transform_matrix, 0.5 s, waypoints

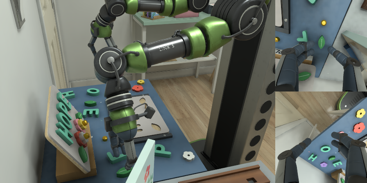R 447 -291 883, 0 0 -100, -69 72 0, 50, tips 0 -34 145, 12 33 147, -12 33 147. L 559 248 821, -1 0 -100, -1 100 0, 33, tips 0 26 146, 12 -24 147, -12 -24 147. Base. Camera 709 667 1268, -35 -79 -50, -91 41 0
right matrix: -0.722 -0.692 0.004 0.447 -0.692 0.722 -0.001 -0.291 -0.003 -0.003 -1.000 0.883; gripper: 0.050; thumb: 0.000 -0.034 0.145; index: 0.012 0.033 0.147; middle: -0.012 0.033 0.147
left matrix: -1.000 -0.011 -0.005 0.559 -0.011 1.000 -0.003 0.248 0.005 -0.003 -1.000 0.821; gripper: 0.033; thumb: 0.000 0.026 0.146; index: 0.012 -0.024 0.147; middle: -0.012 -0.024 0.147
base: 0.000 0.000 0.000

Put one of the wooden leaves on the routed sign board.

right matrix: -0.722 -0.692 0.004 0.447 -0.692 0.722 0.000 -0.291 -0.003 -0.003 -1.000 0.883; gripper: 0.051; index: 0.012 0.034 0.147; middle: -0.012 0.034 0.147
left matrix: -1.000 -0.010 0.001 0.560 -0.010 1.000 -0.003 0.251 -0.001 -0.003 -1.000 0.779; index: 0.012 -0.025 0.147; middle: -0.012 -0.025 0.147
